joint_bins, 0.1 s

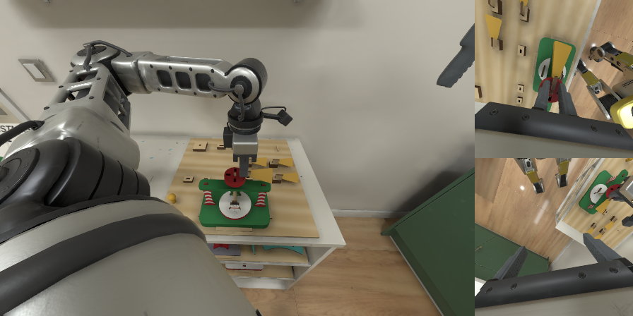R joints 147 14 -105 83 -36 98 -114, 341 -21 462, 0 0 -100, 0 100 0, 110. L joints 113 72 -104 135 -79 90 17, 306 253 207, 0 0 -100, -71 -71 0, 18. Torso joints 437. Base. Head 46 42. Camera 98 60 497, 52 54 -67, 72 -69 0

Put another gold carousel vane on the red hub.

128 128 128 128 128 128 128 255 129 126 130 123 130 130 125 42 128 128 128 128 128 128
